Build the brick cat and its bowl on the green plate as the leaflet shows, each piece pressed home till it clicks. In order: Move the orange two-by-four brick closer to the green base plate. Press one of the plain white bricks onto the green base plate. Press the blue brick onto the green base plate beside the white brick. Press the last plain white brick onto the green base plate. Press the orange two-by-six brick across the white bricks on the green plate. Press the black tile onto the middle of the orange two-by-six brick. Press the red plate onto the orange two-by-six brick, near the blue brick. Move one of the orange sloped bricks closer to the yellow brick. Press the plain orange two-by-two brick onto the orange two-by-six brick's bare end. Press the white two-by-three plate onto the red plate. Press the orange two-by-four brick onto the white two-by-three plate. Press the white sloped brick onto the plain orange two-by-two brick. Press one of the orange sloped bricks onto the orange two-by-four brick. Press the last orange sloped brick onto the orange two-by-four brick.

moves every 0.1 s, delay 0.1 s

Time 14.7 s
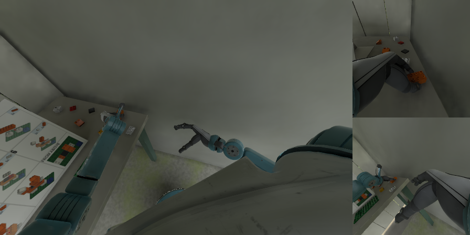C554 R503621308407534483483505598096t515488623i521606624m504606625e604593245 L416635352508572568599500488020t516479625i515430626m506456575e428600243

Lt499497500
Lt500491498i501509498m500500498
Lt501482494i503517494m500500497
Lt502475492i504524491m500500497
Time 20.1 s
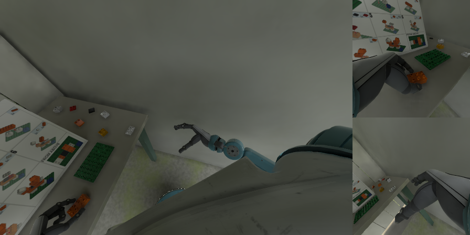C554 R503621308407534483483505598096t515488623i521606624m504606625e604593245 L408635247536572559585500448028t517483624i516424625m507457566e407561146

Lm500499504
Lm500500502
Lm500500502
hold
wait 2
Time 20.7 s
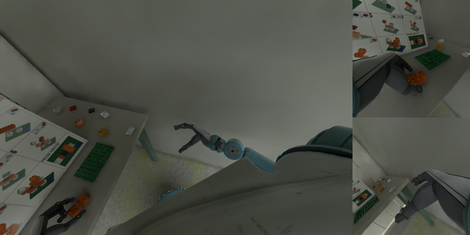C554 R503621308407534483483505598096t515488623i521606624m504606625e604593245 L408635247536572559585500448034t515487625i516420626m507457574e407561146

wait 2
L499497501
L499492501
L500486505500501500500
L499482513
L497482525
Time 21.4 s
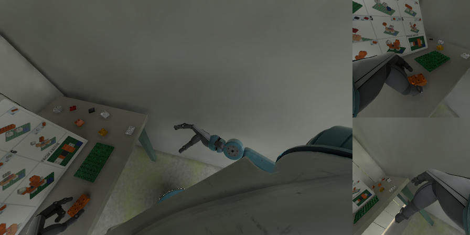C554 R503621308407534483483505598096t515488623i521606624m504606625e604593245 L408631248536572559585500447034t515487625i516420626m507457574e405558146

L496485537
L495489544501500500500
L494492545
L493494545e489527530
